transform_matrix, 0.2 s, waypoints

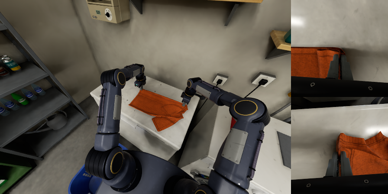R 608 -95 44, 0 1 -100, -98 20 1, 5. L 660 292 45, 11 -2 -99, 97 -20 11, 3. Base. Head 20 49. Camera 48 27 686, 62 23 -75, 34 -94 0
right matrix: -0.196 -0.981 -0.004 0.608 -0.981 0.196 0.008 -0.095 -0.007 0.006 -1.000 0.044; gripper: 0.005
left matrix: 0.199 0.974 0.108 0.660 0.980 -0.198 -0.019 0.292 0.003 0.109 -0.994 0.045; gripper: 0.003
base: 0.000 0.000 0.000
head: 0.351 0.849

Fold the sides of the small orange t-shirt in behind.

right matrix: -0.196 -0.981 -0.002 0.620 -0.981 0.196 0.008 -0.097 -0.007 0.003 -1.000 0.036; gripper: 0.006
left matrix: 0.200 0.972 0.121 0.673 0.980 -0.199 -0.020 0.291 0.004 0.123 -0.992 0.036; gripper: 0.000
